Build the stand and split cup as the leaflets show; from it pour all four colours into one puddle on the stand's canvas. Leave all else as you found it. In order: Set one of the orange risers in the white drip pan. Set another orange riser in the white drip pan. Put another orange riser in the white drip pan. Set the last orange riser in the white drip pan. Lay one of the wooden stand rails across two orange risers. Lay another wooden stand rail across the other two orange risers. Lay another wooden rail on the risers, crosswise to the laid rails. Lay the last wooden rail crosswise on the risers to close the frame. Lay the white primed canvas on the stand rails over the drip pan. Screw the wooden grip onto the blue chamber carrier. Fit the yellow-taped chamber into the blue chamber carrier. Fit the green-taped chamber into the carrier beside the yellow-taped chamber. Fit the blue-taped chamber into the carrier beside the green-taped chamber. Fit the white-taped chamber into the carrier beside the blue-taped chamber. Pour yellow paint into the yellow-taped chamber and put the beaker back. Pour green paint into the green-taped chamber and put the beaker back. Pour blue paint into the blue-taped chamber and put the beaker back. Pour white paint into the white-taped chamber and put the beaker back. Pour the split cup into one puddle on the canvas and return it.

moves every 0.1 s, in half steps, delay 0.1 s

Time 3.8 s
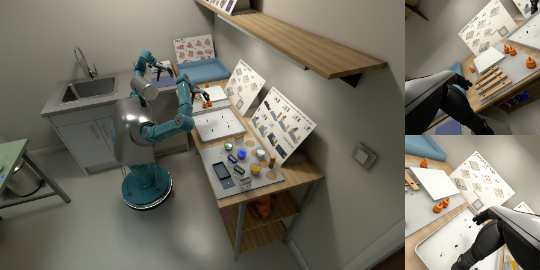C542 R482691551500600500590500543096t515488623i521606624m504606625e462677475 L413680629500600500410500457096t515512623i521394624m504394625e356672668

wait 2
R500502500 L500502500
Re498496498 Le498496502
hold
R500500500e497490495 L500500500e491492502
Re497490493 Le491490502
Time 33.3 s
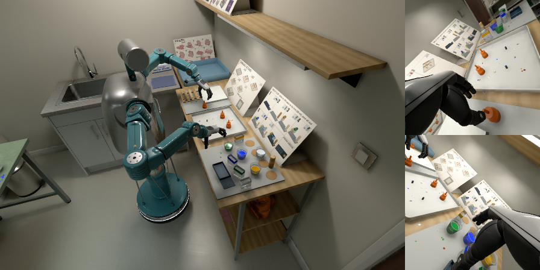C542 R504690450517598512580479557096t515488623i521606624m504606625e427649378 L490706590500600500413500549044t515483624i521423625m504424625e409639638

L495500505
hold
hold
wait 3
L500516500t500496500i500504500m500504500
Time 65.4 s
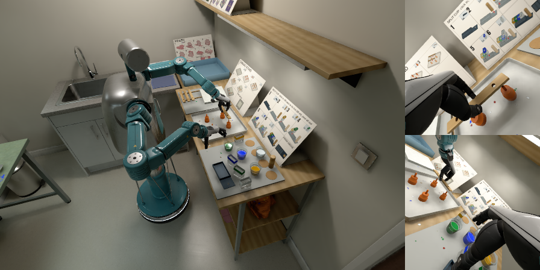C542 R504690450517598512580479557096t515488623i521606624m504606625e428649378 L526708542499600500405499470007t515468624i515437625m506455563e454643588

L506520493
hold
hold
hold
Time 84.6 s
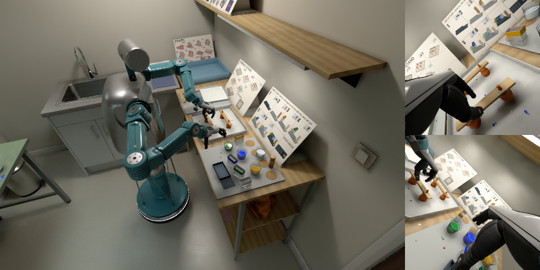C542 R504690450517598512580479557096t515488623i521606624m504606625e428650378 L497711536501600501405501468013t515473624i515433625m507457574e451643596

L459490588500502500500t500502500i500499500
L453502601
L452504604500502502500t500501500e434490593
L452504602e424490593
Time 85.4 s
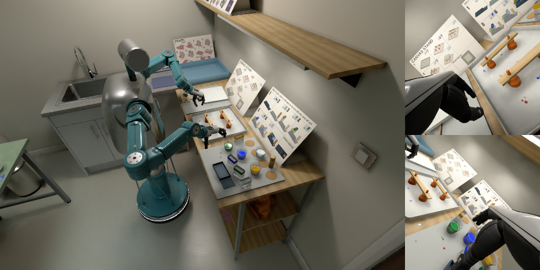C542 R504690450517598512580479557096t515488623i521606624m504606625e427649378 L478710577500600500405501470015t515474624i516432625m506457574e421641632

L452504602e380502557
L452506602500502502500
L452504604
L452504604
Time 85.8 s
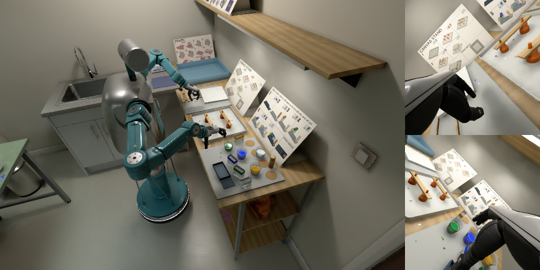C542 R504690450517598512580479557096t515488623i521606624m504606625e427649378 L468711599500600500404500471015t515474624i516432625m506457574e394642642

L452504604
L452504604
L452504602502502500500
L456504595
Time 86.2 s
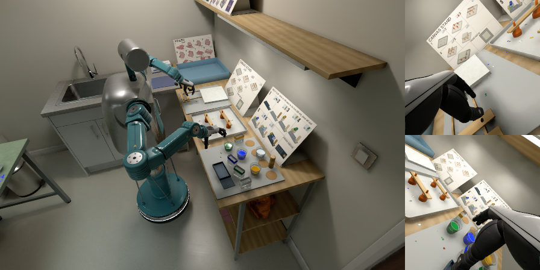C542 R504690450517598512580479557096t515488623i521606624m504606625e427649378 L458712620500600500404500472015t515474624i516432625m506457574e369646642

L463504582
L473504562500500502500
L481502541
L489500522
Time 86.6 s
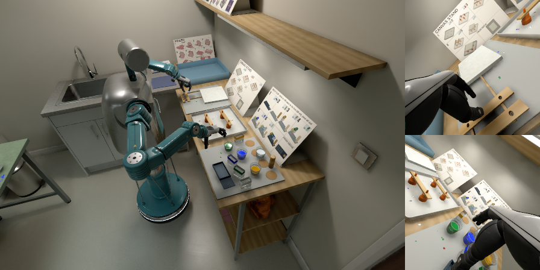C542 R504690450517598512580479557096t515488623i521606624m504606625e427649378 L452713634500600500404500472015t515474624i516432625m506457574e359648640

hold
hold
hold
hold
hold
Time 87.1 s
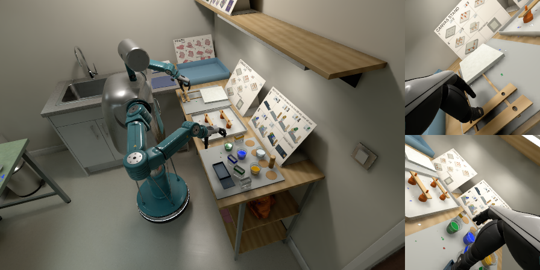C542 R504690450517598512580479557096t515488623i521606624m504606625e427649378 L451713635499600500404499472015t515474624i516432625m506457574e358648640

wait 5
L500518498
L500534498
L500540500
L500538502
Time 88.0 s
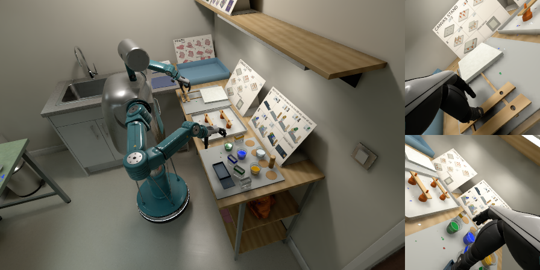C542 R504690450517598512580479557096t515488623i521606624m504606625e428649378 L451717635499600500404499472015t515474624i516432625m506457574e359648640

L498534500
L498530498
L500524500
L504520503
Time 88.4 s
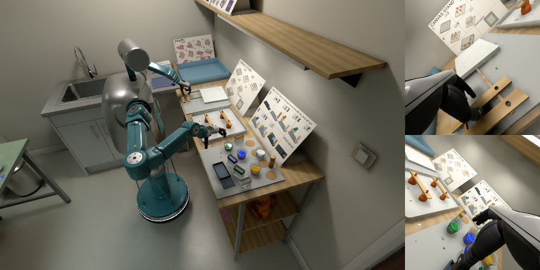C542 R504690450517598512580479557096t515488623i521606624m504606625e427649378 L451724635499600500404499472015t515474624i516432625m506457574e362648641

hold
hold
hold
Lt500497500i499501500
Lt500495500i499503500
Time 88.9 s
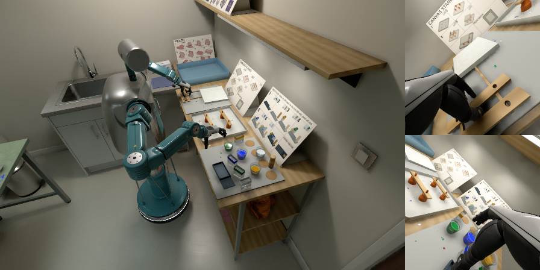C542 R504690450517598512580479557096t515488623i521606624m504606625e427649378 L452726635499600500404499472015t515474624i516432625m506457574e363648641

Lt500495500
Lt500495500i500504500
Lt500496500i500504500
Lt500499500i500501500
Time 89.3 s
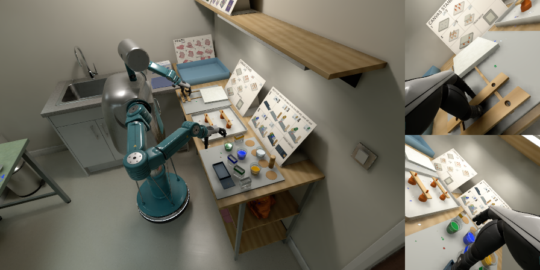C542 R504690450517598512580479557096t515488623i521606624m504606625e427649378 L452726635499600500404500472008t515469625i515435626m506457574e363648641

Lt500494498i501506498m500500499
Lt501488496i502512496m501500497
Lt501485495i502515496
Lm500500497
Lt501485495i502514496m500500497
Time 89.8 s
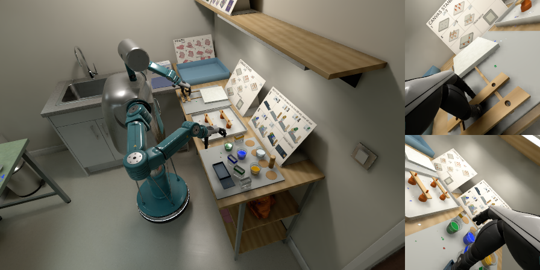C542 R504690450517598512580479557096t515488623i521606624m504606625e427649378 L452726635499600500404499472006t515468624i515436625m507457571e363648641

Lm500500497
Lm500500497
hold
L500488500m500500497
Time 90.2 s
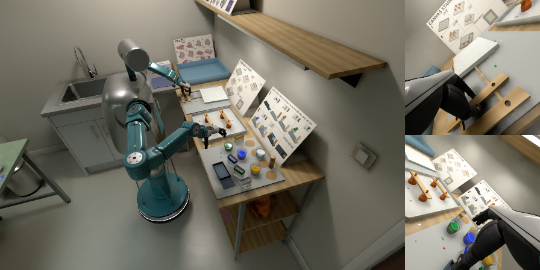C542 R504690450517598512580479557096t515488623i521606624m504606625e427649378 L452726635499600500404499472006t515467624i515436625m507457568e363648641

L500468500
L500442498500502500500m500500497
L503418496
L512420480500508500500
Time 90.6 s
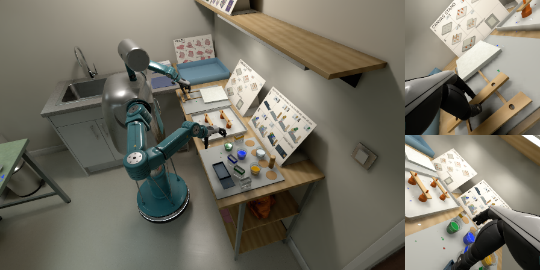C542 R504690450517598512580479557096t515488623i521606624m504606625e427649378 L452715635499600500404500473006t515467624i515436625m507457564e359648640

L529446449500520500500m500499498
L547474422500532500500
L556490407500538500500
L559498400500540500500
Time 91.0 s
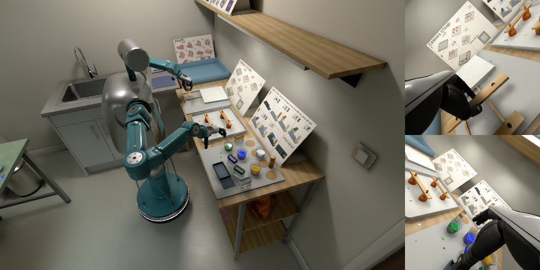C542 R504690450517598512580479557096t515488623i521606624m504606625e428649378 L460707621500600501400500492006t515467624i515436625m507456563e368646642

L560500398500540500500e598482510
L560500398500540500500e606478501
L559500400500540500500e603480495
L560500398498540500500e605482487
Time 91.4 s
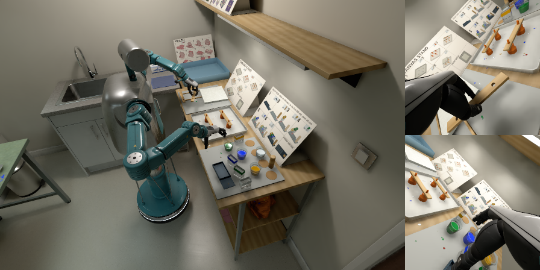C542 R504690450517598512580479557096t515488623i521606624m504606625e428649378 L472707599499600501402499521006t515467624i515436625m507456562e389642643

L560500398498540500500e607486477
L559500400500540500500e609486467
L559500400500540500500e607488459
L559500400500540498500e602492452
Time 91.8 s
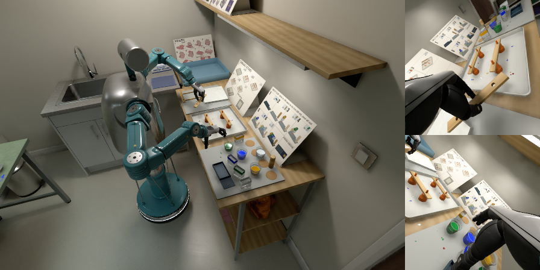C542 R504690450517598512580480557096t515488623i521606624m504606625e428649378 L485708578499600501412499548006t515467624i515436625m507456562e412639636

L558498398498540498500e595496446
L558500398498540500500e593502437
L559498400500540500500
L559498400500540500500
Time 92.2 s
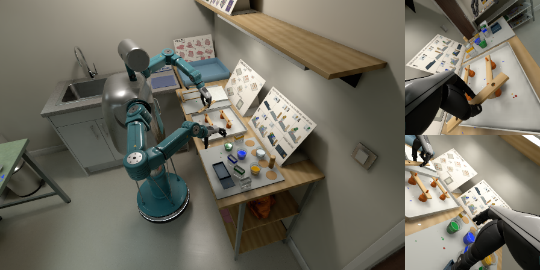C542 R504690450517598512580479557096t515488623i521606624m504606625e428649378 L497707557499600501430499571006t515467624i515436625m507456562e432639623

L559500400500540498500
L559502400500540498500
L559500400500540500500e567534395
L556500407498538500500e557532391
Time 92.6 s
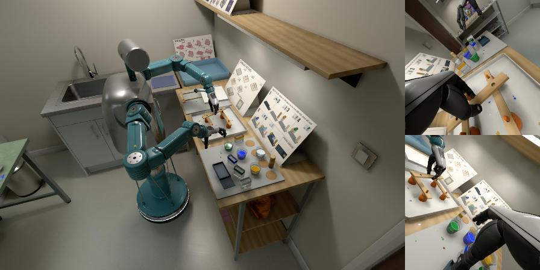C542 R504690450517598512580479557096t515488623i521606624m504606625e428649378 L509707536499600501453498588006t515467624i515436625m507456562e447646604

L547502420498532498500t502487496i503515495m500499500
L534512444500522498500
L518520473500512498500
L506520493
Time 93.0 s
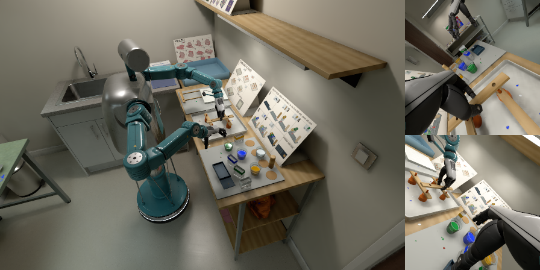C542 R504690450517598512580479557096t515488623i521606624m504606625e428649378 L516709523500600501469499595007t516468624i516436625m507455562e454652587

hold
hold
hold
Lm499503500
hold
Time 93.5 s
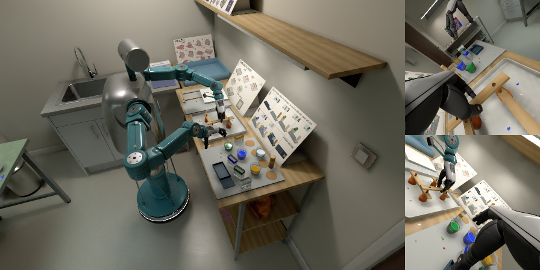C542 R504690450517598512580479557096t515488623i521606624m504606625e427649378 L516711523500600501470499595007t516468624i516436625m507455562e454653586

hold
Lm499502501
Lm500502501
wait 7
L500506500500500498500
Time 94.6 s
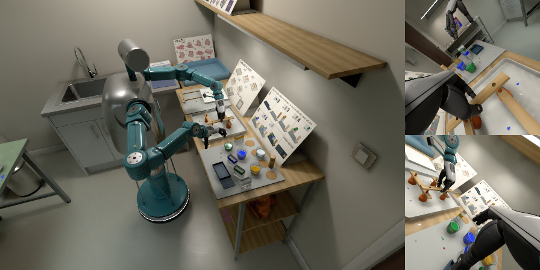C542 R504690450517598512580479557096t515488623i521606624m504606625e427649378 L516711524500600501469499595005t516468624i516436625m506459564e453653587

L500510500498500498500
L500512502498500498500
L500510502
L500510500
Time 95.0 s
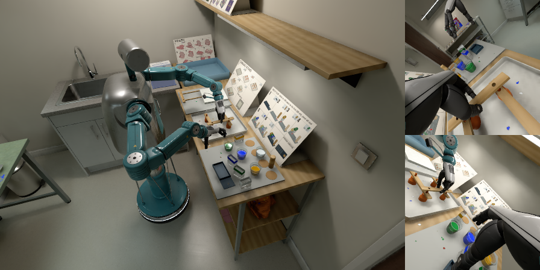C542 R504690450517598512580479557096t515488623i521606624m504606625e427649378 L516713524502600500469500595005t516468624i516436625m506459564e453654587

L500510500
hold
L500502500
hold
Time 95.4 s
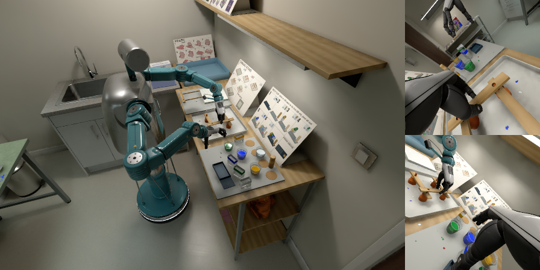C542 R504690450517598512580479557096t515488623i521606624m504606625e427649378 L516714524502600500469500595005t516468624i516436625m506459564e453655587

hold
hold
L500510500
L500520500
L500516500
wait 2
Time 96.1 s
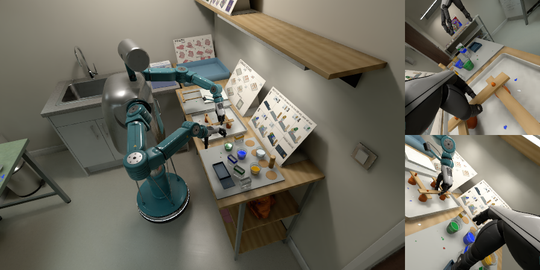C542 R504690450517598512580479557096t515488623i521606624m504606625e428649378 L516717524502600500469500595005t516468624i516436625m506459564e453656587

L500502500t501490497i501511497
L500504500t500497499i500504499
Lt500501500i500499500
Lt500501500i500499500
Lt500501500i500498500
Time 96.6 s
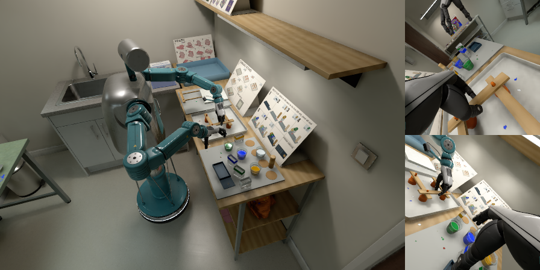C542 R504690450517598512580479557096t515488623i521606624m504606625e427649378 L516717524502600500469500595008t516470624i516434625m506459564e453657587

Lt500502500i500498500
Lt500507500i500495500m500500502
Li500495500m500499505
L500496500t500502500i499500500m501500506
L500480500m501499506
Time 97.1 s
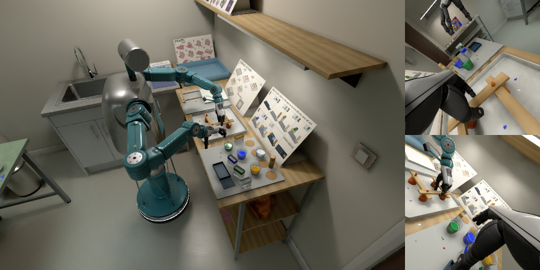C542 R504690450517598512580479557096t515488623i521606624m504606625e427649378 L516717524502600500469500595016t515476624i516430625m506459568e453657587

L497462504500498500500m500498505
L485460521500490500500i500501500m500498504e491464543
R500500500 L470468545500482500500m500498503e479458573
L455484570500474500500e459460600
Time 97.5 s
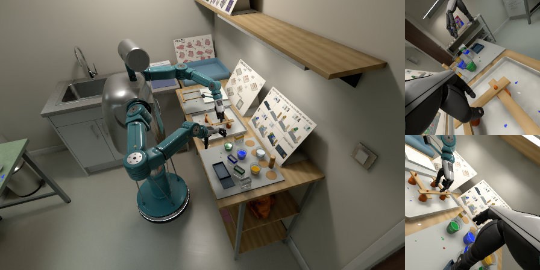C542 R504690450517598512580479557096t515488623i521606624m504606625e427649378 L513710528502600501463500593014t516474624i515432625m506457573e451650595

L444496584498466500500e448462606
L438502591498464502500e438462602
L434504591500464502500
L435504589500464502500
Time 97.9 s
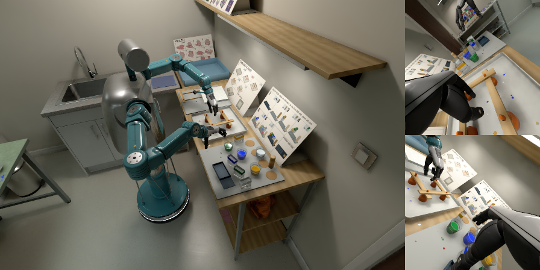C542 R504690450517598512580479557096t515488623i521606624m504606625e427649378 L501710546502600500441501581015t516474624i515432625m507457574e439642616

L437502589500462502500
L437504589500462502500
L437504589500464502500
L439504589500464502500e411500557
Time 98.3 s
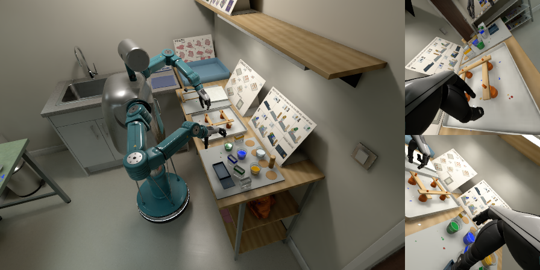C542 R504690450517598512580479557096t515488623i521606624m504606625e427649378 L488710565502600500422501563015t516474624i515432625m507457574e422640631

L438504591500464502500
L438504591500462502500
L436504591500462502500
L437504589502464502500
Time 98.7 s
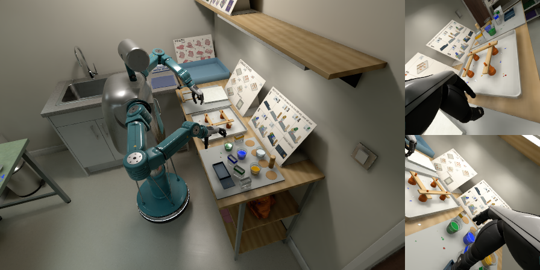C542 R504690450517598512580479557096t515488623i521606624m504606625e427649378 L475711584501600500408501540015t516474624i515432625m507457574e401642641

L439504589502464502500
L438504591500464502500
L438504591500464502500
L438504591500464500500
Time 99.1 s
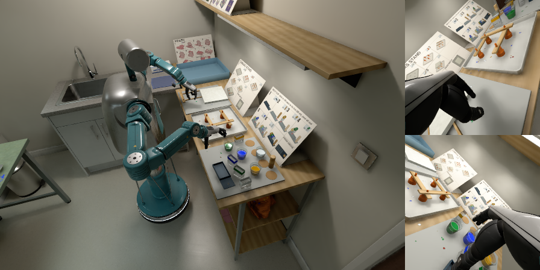C542 R504690450517598512580479557096t515488623i521606624m504606625e427649378 L462712603501600500401501515015t516474624i515432625m507457574e377646643

L438504591502462500500
L439504589502462502500
L439502588500464502500e413514474
L445502579500468502500e424514474
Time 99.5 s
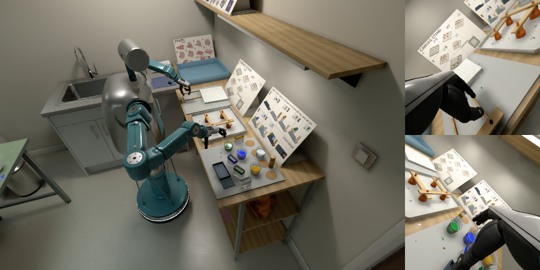C542 R504690450517598512580479557096t515488623i521606624m504606625e427650378 L449712622500600500401500488015t516474624i515432625m507457574e357648640

L456502564500474500500e444514476
L468502546500482500500e465508483
L479504530500488500500e476504489
L490502516e491504494
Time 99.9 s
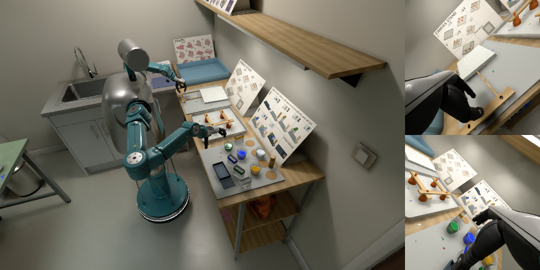C542 R504690450517598512580479557096t515488623i521606624m504606625e427649378 L442713632500600500404500473015t516474624i515432625m507457574e348650636

L497500505
hold
hold
hold
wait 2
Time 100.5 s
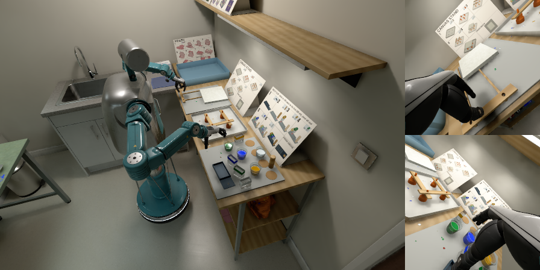C542 R504690450517598512580479557096t515488623i521606624m504606625e428649378 L442713633500600500404500473015t516474624i515432625m507457574e347651635

L500516500
L500534500
L500542500
L498538500
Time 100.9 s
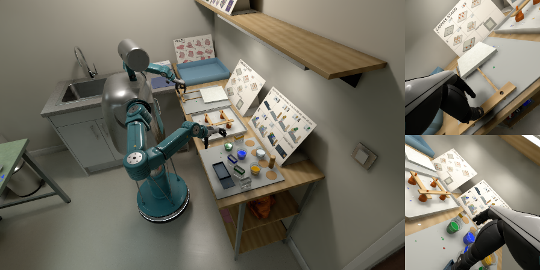C542 R504690450517598512580479557096t515488623i521606624m504606625e428649378 L442718633500600500404500473015t516474624i515432625m507457574e349650636

L498534500
L500530500500502500500
L502524500
L502520500
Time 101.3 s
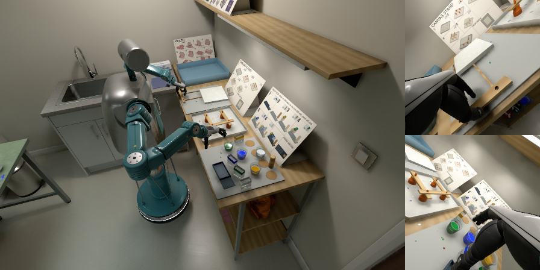C542 R504690450517598512580479557096t515488623i521606624m504606625e428649378 L442725633500600500404500474015t516474624i515432625m507457574e351650637

hold
hold
L500500500
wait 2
Lt499495500i500505500
hold
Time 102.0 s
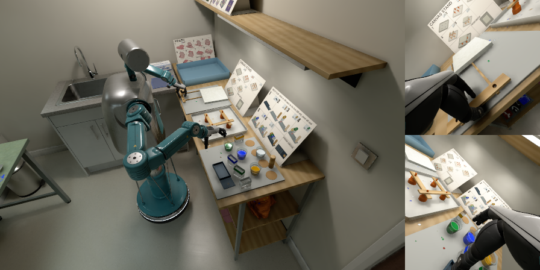C542 R504690450517598512580479557096t515488623i521606624m504606625e428649378 L442726633500600500404500474015t516474624i515432625m507457574e352650637

Li500505500
Lt500496500i500505500
Lt501496499i501506499
Lt501490497i502511497m500500497
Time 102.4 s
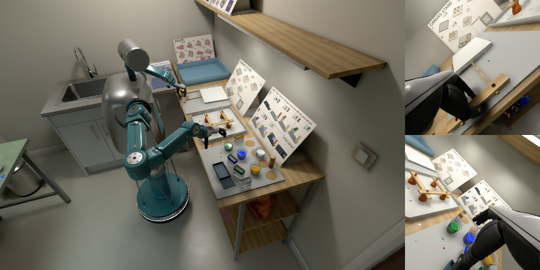C542 R504690450517598512580479557096t515488623i521606624m504606625e428649378 L442726633500600500404500474009t515470625i515437626m507457574e352650637

Lt502484495i503515494
Lm500500497
Lt501483495i502516495m500500497
Li502515495m500500497
